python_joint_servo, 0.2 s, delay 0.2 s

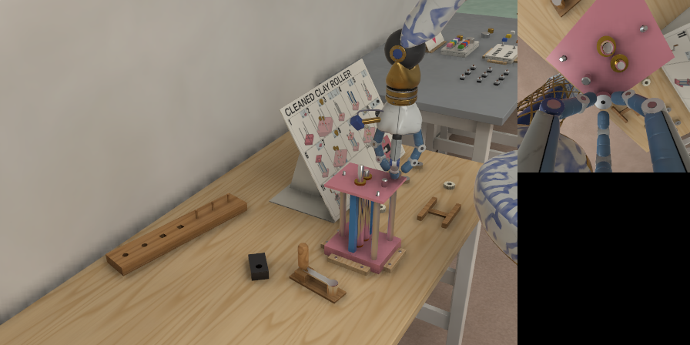R joints -64 20 -22 129 14 32 73, 307 241 204, 0 0 -100, 75 -67 0, 25, tips 0 -20 146, 18 10 146, -18 10 146. Torso joints 585. Base. Camera -532 914 785, 80 -35 -48, -42 -91 -5
arm.servo_j([-1.112, 0.355, -0.384, 2.258, 0.251, 0.565, 1.267])
arm.gripper.move(0.025)
arm.move_thumb(0.000, -0.020, 0.146)
arm.move_index(0.018, 0.010, 0.146)
arm.move_middle(-0.018, 0.010, 0.146)
torso.move(0.585)
base.move(0.000, 0.000, 0.000)

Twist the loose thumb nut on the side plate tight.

arm.servo_j([-0.912, 0.335, -0.161, 2.257, 0.116, 0.555, 0.509])
arm.gripper.move(0.029)
arm.move_thumb(0.000, -0.022, 0.147)
arm.move_index(0.019, 0.011, 0.146)
arm.move_middle(-0.020, 0.011, 0.147)
